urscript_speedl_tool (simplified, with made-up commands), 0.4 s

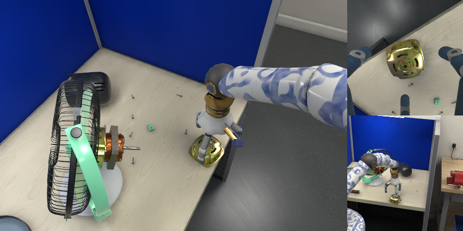R 91 684 411, -1 100 0, -100 -1 0, 118, tips 0 -67 147, 58 33 147, -58 33 147. Camera 775, -3 80 59, 100 3 0

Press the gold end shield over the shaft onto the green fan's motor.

speedl(in_tool([0.000, 0.001, 0.014, 0.00, 0.00, 0.00]), a=5)
rq_move(42)
set_thumb([0.000, 0.000, 0.000])
set_index([0.000, 0.000, 0.000])
set_middle([0.000, 0.000, 0.000])
